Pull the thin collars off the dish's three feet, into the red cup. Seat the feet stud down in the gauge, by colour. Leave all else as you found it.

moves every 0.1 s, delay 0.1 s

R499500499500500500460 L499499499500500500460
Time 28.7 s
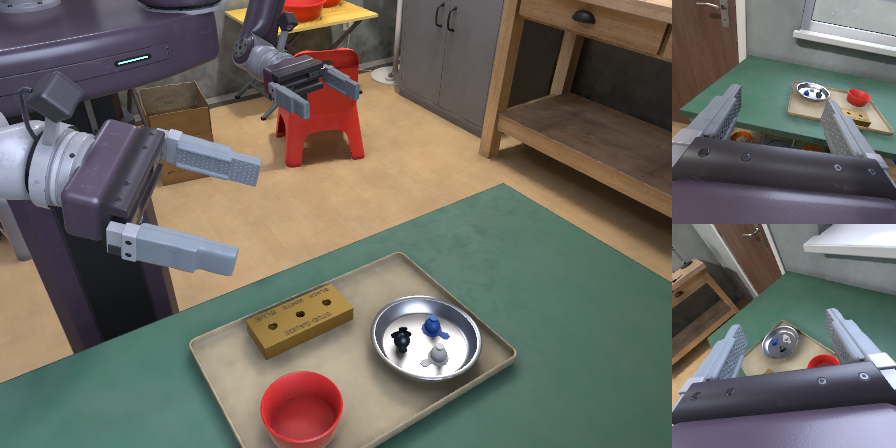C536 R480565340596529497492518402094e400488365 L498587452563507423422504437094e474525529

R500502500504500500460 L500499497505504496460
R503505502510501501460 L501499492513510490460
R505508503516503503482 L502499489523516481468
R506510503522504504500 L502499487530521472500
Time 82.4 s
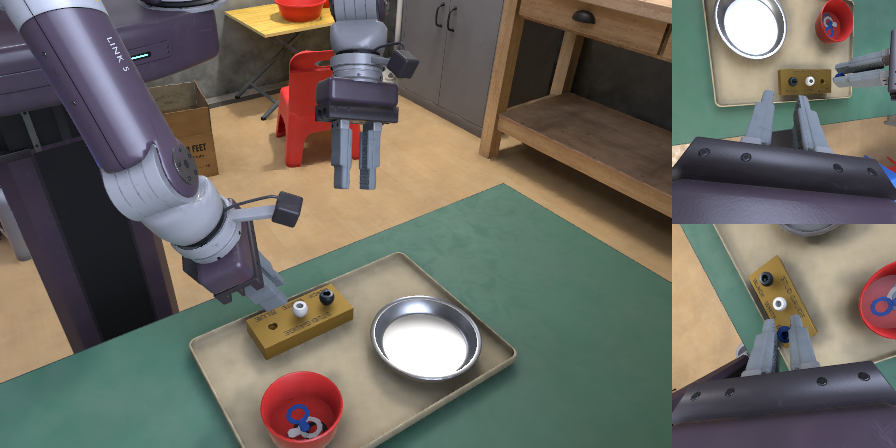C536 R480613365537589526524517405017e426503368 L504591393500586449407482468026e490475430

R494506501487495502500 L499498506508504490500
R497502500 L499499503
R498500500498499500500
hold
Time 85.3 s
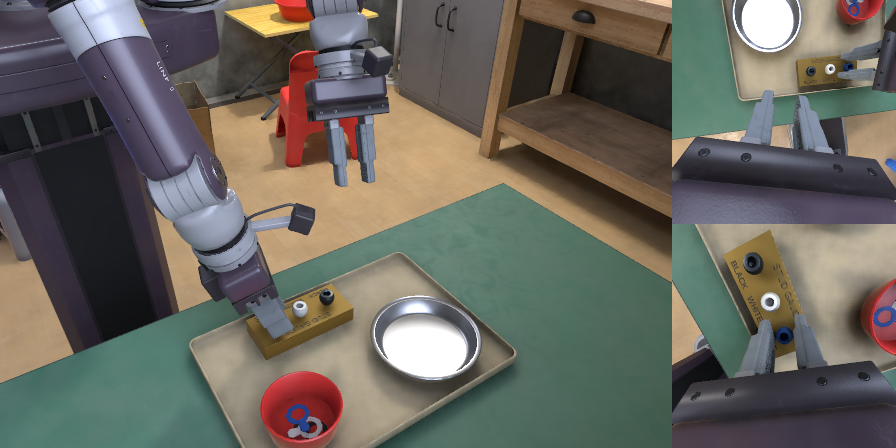C536 R481624366532594510532499405026e430510373 L505591396511591459404500473026e482473430

R492483498
R488476497
R483472497
R477469496
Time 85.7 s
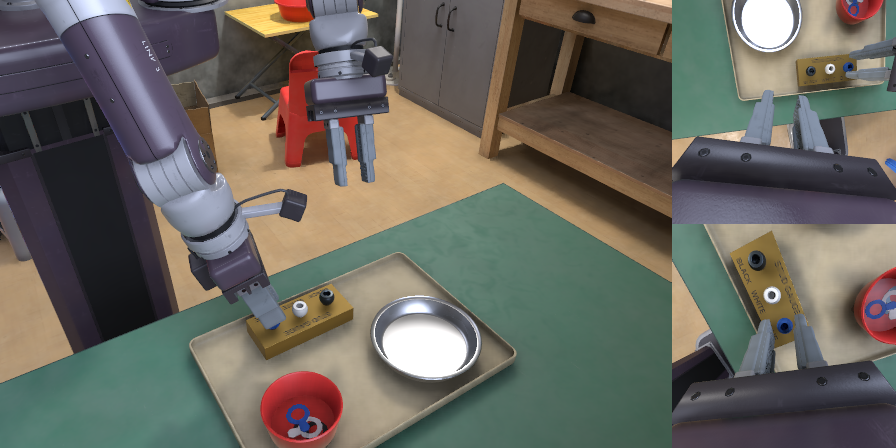C536 R478618365533594510532499405026e428504373 L505591396511591459404499473026e482473430

R473469495
R474473496
R478479497
R486488499
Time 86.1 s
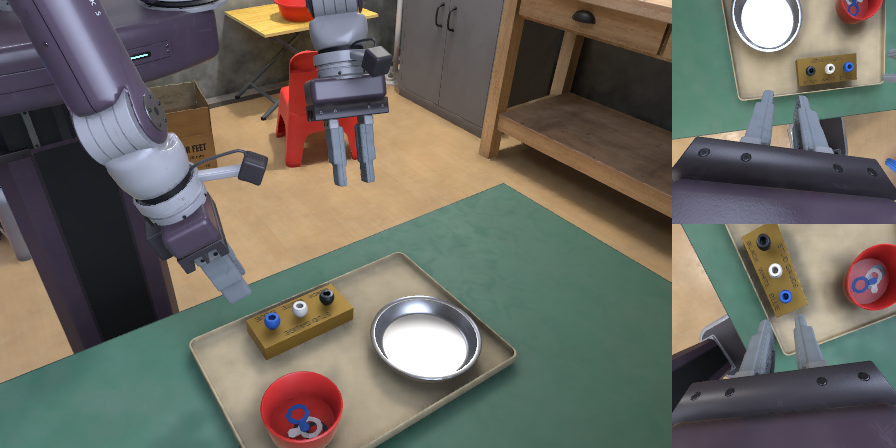C536 R469606363533594510532499405026e419492373 L504591396511591459404499473026e482473430

R494495500
hold
hold
hold
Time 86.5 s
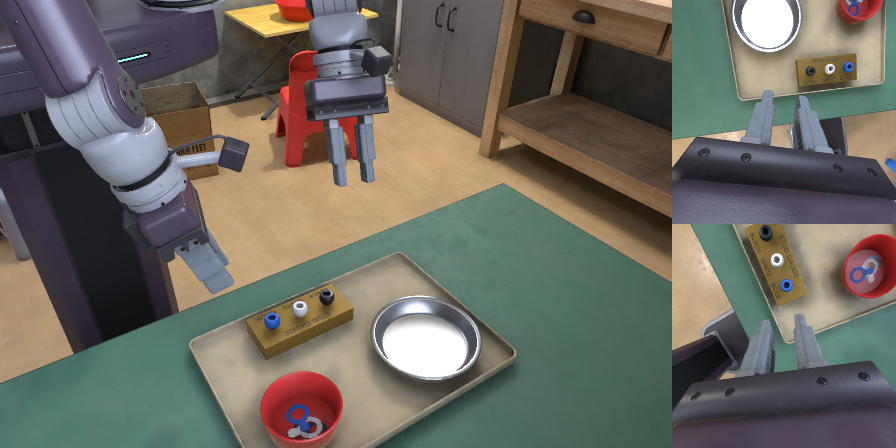C536 R466603363532594510532499405026e417488373 L504591396511591459404499473026e482473430

hold
hold
hold
hold
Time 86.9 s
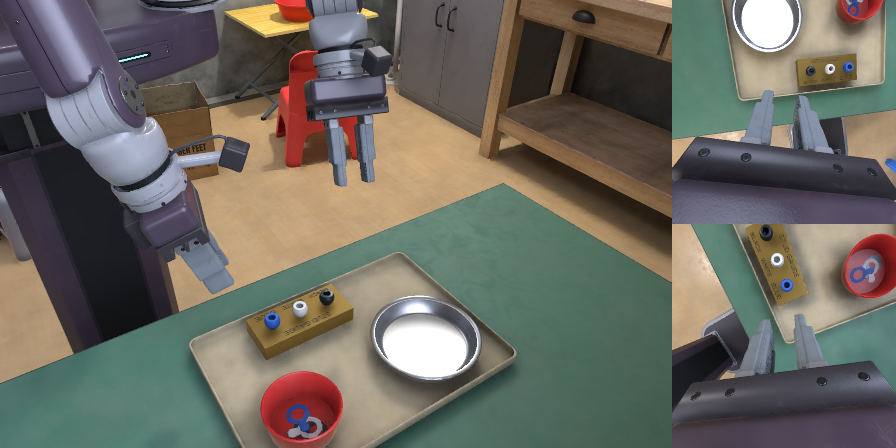C536 R466603363532594510532499405026e417488373 L504591396511591459404500473026e482473430

hold
hold
hold
hold
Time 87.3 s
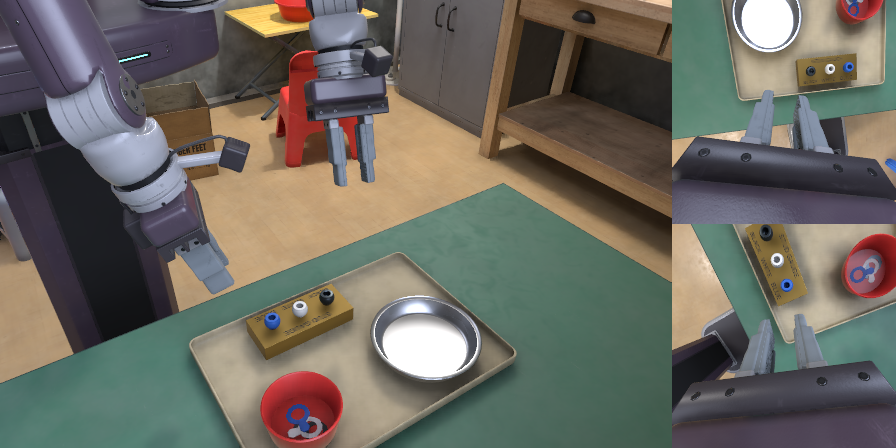C536 R466603363532594510532499405026e417488373 L504591396511591459404500473026e482473430

done
